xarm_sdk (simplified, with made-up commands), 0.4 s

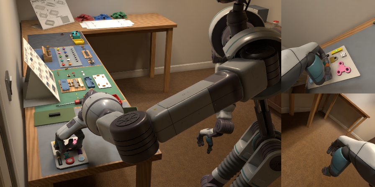R 74 -415 515, 0 -1 -100, 50 -86 1, 60, tips 21 18 153, 30 98 155, 6 98 154. L 738 154 858, 0 1 -100, -80 -60 -1, 1, tips 24 -39 133, 28 -69 135, 9 -54 83. Base. Camera 362 1173 1676, 7 -89 -45, -100 -9 2
right.set_servo_cartesian([74.1, -415.4, 514.8, 179.5, 0.2, 30.1])
right.set_gripper_position(427)
right.move_thumb(21.5, 17.9, 153.1)
right.move_index(29.7, 98.0, 154.7)
right.move_middle(5.9, 98.3, 154.2)
left.set_servo_cartesian([737.7, 153.6, 857.6, -179.5, 0.5, -53.2])
left.set_gripper_position(9)
left.move_thumb(24.0, -39.5, 133.1)
left.move_index(28.2, -68.6, 134.8)
left.move_middle(8.6, -53.7, 83.0)
base.move(0.0, 0.0, 0.0)

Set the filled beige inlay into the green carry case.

right.set_servo_cartesian([74.3, -415.4, 514.9, 179.5, 0.2, 30.1])
right.set_gripper_position(429)
right.move_thumb(22.1, 17.6, 153.1)
right.move_index(29.7, 98.1, 154.7)
right.move_middle(5.9, 98.4, 154.3)
left.set_servo_cartesian([737.6, 153.8, 878.0, -179.5, 0.4, -53.3])
left.set_gripper_position(0)
left.move_thumb(25.1, -50.0, 129.0)
left.move_index(29.4, -59.9, 130.5)
left.move_middle(8.6, -54.7, 79.1)
base.move(0.1, 0.1, 0.0)
